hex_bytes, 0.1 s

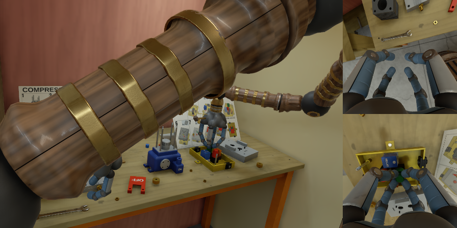R 259 521 1245, 0 100 -1, 35 1 94, 18, tips 0 -18 178, 19 0 178, 0 19 177, -19 -1 178. L -198 437 651, -34 91 23, 53 -2 85, 43, tips 0 31 178, 31 0 179, 0 -31 179, -31 0 179. Camera 601, 3 29 96, 99 -11 0

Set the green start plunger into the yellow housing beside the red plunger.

7FF80480B800800800FC0800800800800800800800800800800800800800800800800800800C7A800800800800800800800800800800800800
